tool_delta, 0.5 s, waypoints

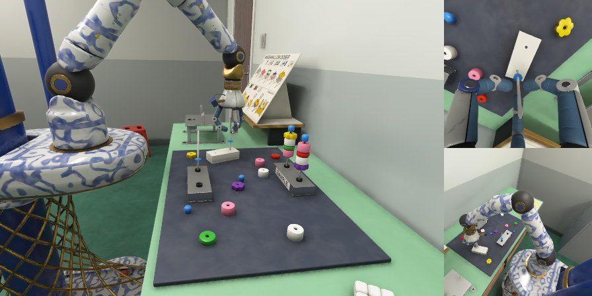R 35 245 832, -1 100 0, -30 -1 95, 21, tips 0 -19 132, 16 9 132, -16 9 132. Base. Camera 353, 1 35 94, 100 -2 0

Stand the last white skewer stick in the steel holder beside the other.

R500500524500500500499t500500500i500500500m500500500 B500500500
